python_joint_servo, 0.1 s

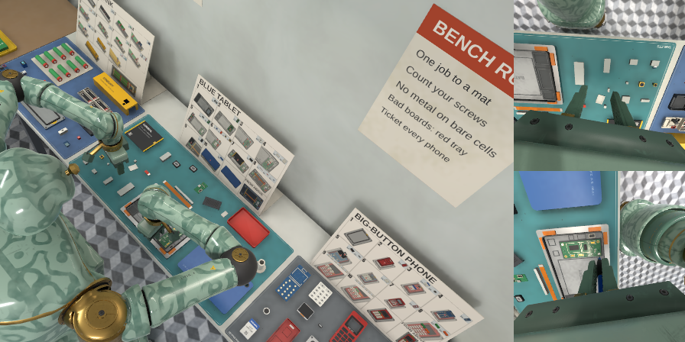R joints 93 24 -102 122 106 -97 31, 354 -58 70, 1 0 -100, -99 -14 -1, 11. L joints 85 52 -89 123 110 -104 93, 406 210 85, 0 0 -100, 18 98 0, 43. Torso joints 293. Base. Camera 57 -499 1282, 48 27 -84, 68 -72 15
right.servo_j([1.616, 0.422, -1.779, 2.128, 1.849, -1.689, 0.539])
right.gripper.move(0.011)
left.servo_j([1.479, 0.915, -1.546, 2.140, 1.924, -1.823, 1.621])
left.gripper.move(0.043)
torso.move(0.293)
base.move(0.000, 0.000, 0.000)

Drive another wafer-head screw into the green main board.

right.servo_j([1.658, 0.416, -1.828, 2.121, 1.844, -1.623, 1.016])
right.gripper.move(0.000)
left.servo_j([1.479, 0.914, -1.546, 2.139, 1.925, -1.823, 1.621])
